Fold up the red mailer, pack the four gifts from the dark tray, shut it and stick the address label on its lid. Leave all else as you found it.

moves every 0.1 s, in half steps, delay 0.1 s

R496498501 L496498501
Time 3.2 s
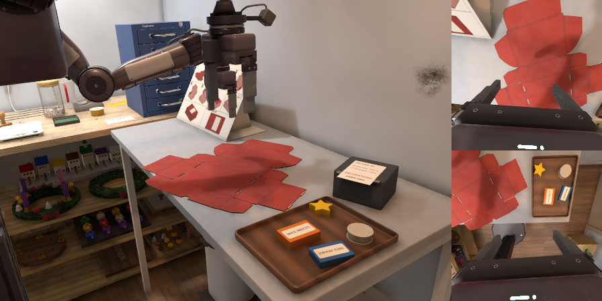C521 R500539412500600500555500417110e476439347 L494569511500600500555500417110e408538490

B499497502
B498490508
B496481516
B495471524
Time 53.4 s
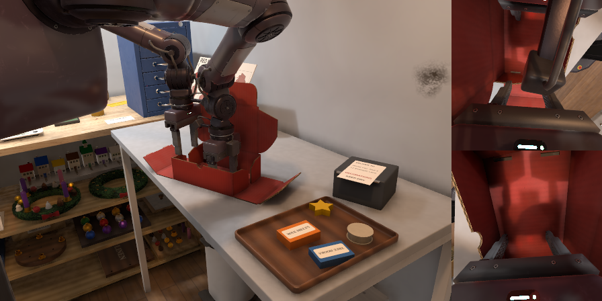C521 R494607469500600500559500581080e515497411 L467592492501600501442501419060e403486489

R500498498
R500466498500500500460 L498520500
R503434495502502500460
R505416491502504500460
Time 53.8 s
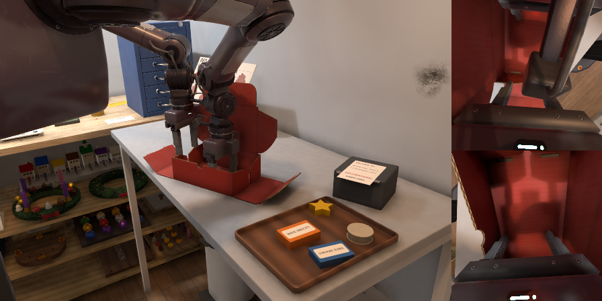C521 R494603469500600500559500581080e518493409 L467592493501600501442501419059e402485489

R506416487500504500500
R512422482498510500460e521452479
R542452456498536500460e546470453
R575482427500564502460e564494423 Le508512497
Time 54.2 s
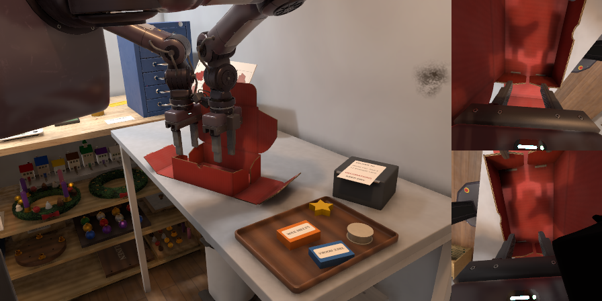C521 R497585465500600501565499576040e526483402 L467592493501600501441502419059e402485489

R589496413500578502461e568506404
R591500415498582500500e556510407
R586506434498584500500e538510424
R581514455500584500500
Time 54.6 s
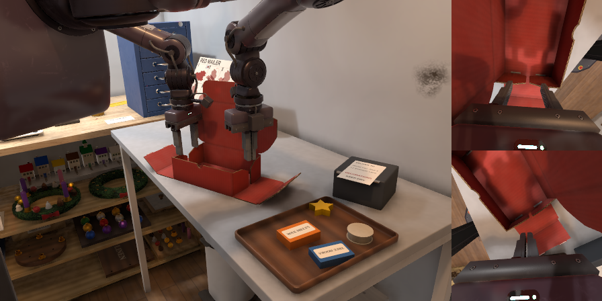C521 R517584447500600500597500526000e539485382 L467592493501600501442502419060e402485489

R579518461500586500500
R580522463498584502500
R579546473501576504500
R571574484503566506500
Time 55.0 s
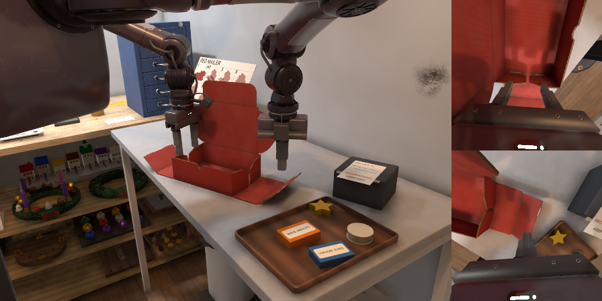C521 R535589439499600501593501463000e542490371 L467592493501600501442502419060e402485489

R540582495503538504500e495540507
R512572500e491530521
R498542502
hold
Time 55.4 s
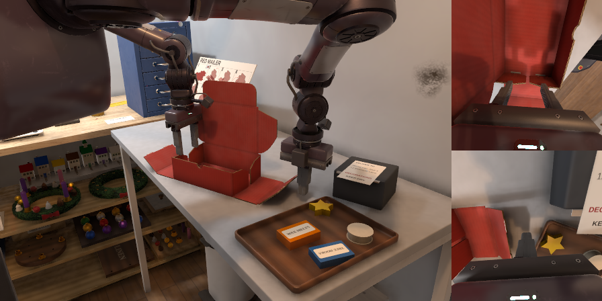C521 R542605437497600502581504442000e541497372 L467592493501600501442501419059e402485489

R498500500500500500500
hold
R493500505502500502500
R470504518512500514500
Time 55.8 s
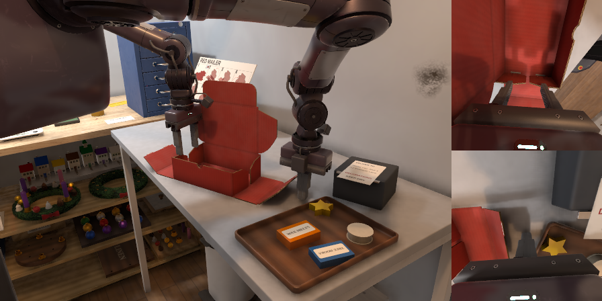C521 R542605437497600503581504442000e541497372 L467592493501600501442502419059e402485489

R446506534520502530500
R439506541525502535500
R443502542524500531500
R460498530515500520500
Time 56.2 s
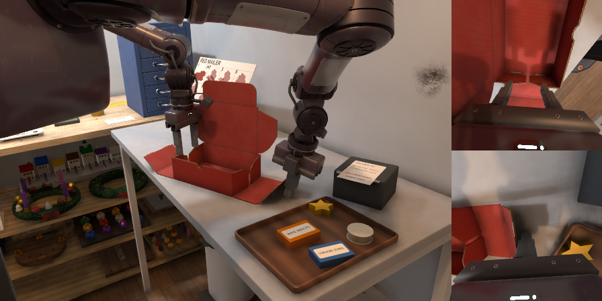C521 R531607444476596518577530443000e541502368 L467592493501600501442502419059e402485489

R478490517507500509540
R484472512500500500540
R482454513495500493540
R476446517490500485540e500470530
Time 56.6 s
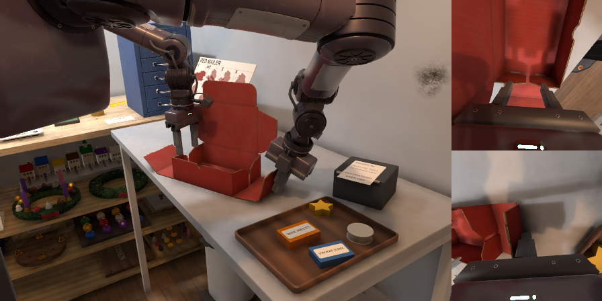C521 R527602447472594521575535444000e542500368 L467592493501600501442502419059e402485489

R475446522485500478540e495466549
R471446526486500472540e491466554
R472450528491500467531
R476458530501502462500
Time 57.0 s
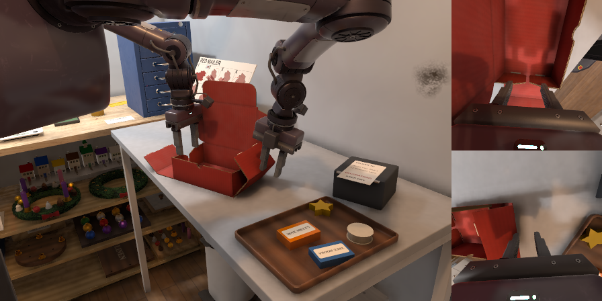C521 R522590451489599512580516442046e540493377 L467592493501600501442501419059e402486489

R480464533510504458500
R475478536519502465500
R469494541525500474500
R469510541527500478500
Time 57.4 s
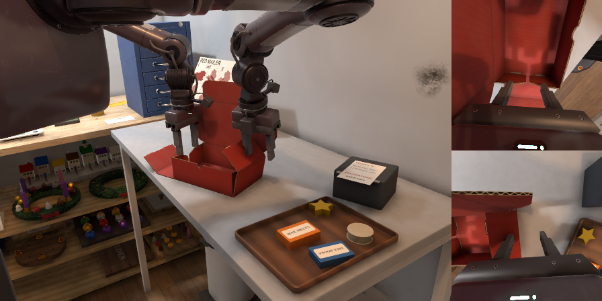C521 R517584458516596522581500441055e538491383 L467592493501600501442501419059e402486489

R471518538529500478500e489516522
R478524531530502480500e488518518
R483528527526500482500 L494520499
R490530516514500488500 L494512499
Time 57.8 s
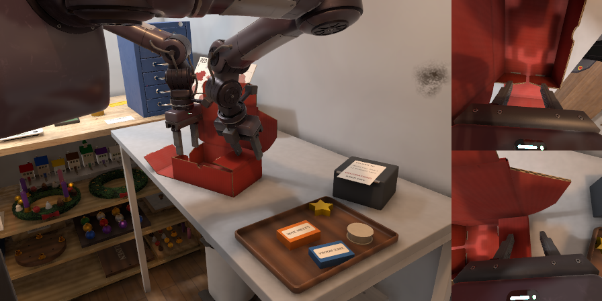C521 R511588466530586542580501440055e536496387 L467592493501600501442501419059e402485489

R493532507503500495495 L494506499
R496530503500500500500 L494506499
R498528498500500500488
R501524496
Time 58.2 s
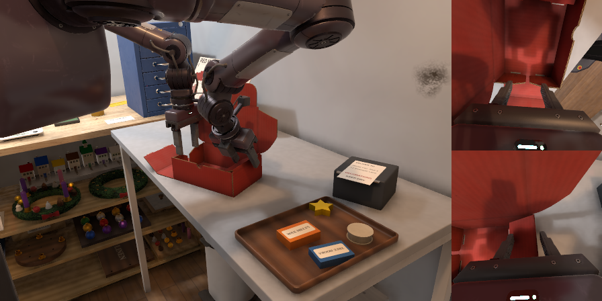C521 R510595468533583545580500440044e534500388 L467592493501600500441501419060e402485490

R505524493
R511520490
R513518488e504496497
R513514488e502494500
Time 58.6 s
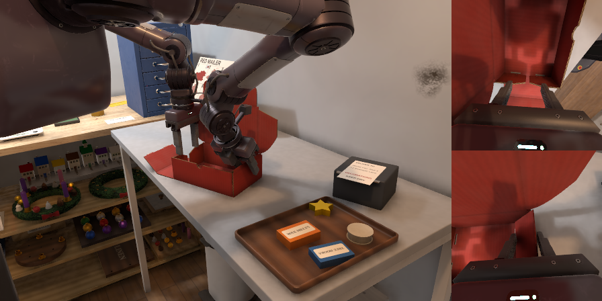C521 R512600467533583545580500441043e534501387 L467592493501600501441501419061e402485490

R509512491500500500465e501502496
hold
hold
R503504495
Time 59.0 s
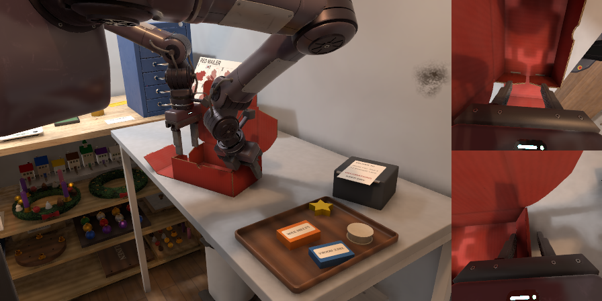C521 R513601466533583546580501441043e535500386 L467592493501600501441501419061e402485490

hold
hold
R496502503
R494510503
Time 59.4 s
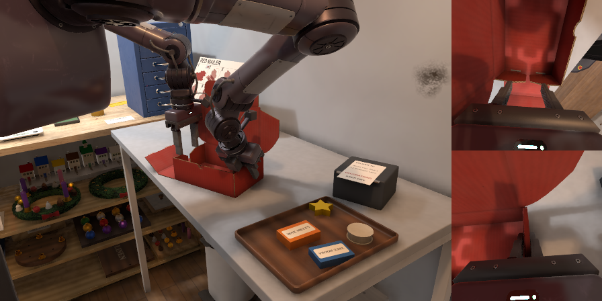C521 R514602465533583545580500440012e535501386 L467592493501600501442501419060e402485490

R494520503
R494528503498498500496
R494536503498498502500
R494536503
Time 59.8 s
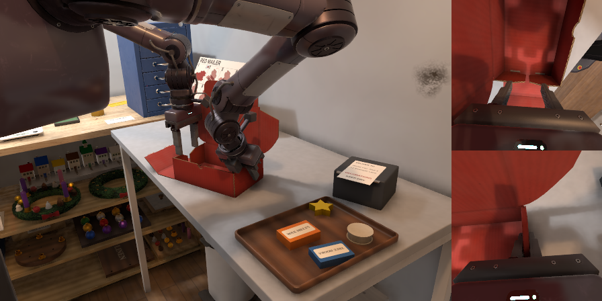C521 R514604465534582545580499441010e534502387 L467592492501600501442501419060e402485489

R494538501
L498506500
hold
hold
